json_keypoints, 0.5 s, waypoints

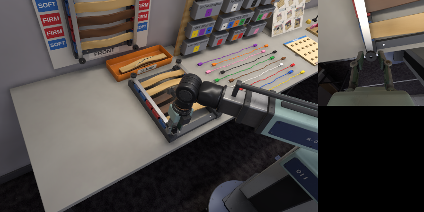R 354 -443 842, 0 0 -100, -99 13 0, 39. Base. Camera 726 -148 1517, -43 -47 -77, -84 53 14
{"arm": {"points": [353.7, -442.4, 962.4, 383.1, -446.7, 842.4, 324.3, -438.7, 842.4]}, "base": [0.0, 0.0, 0.000]}

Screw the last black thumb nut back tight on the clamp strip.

{"arm": {"points": [353.3, -442.8, 962.3, 367.1, -416.4, 842.3, 340.3, -469.4, 842.3]}, "base": [-0.1, 0.0, 0.000]}
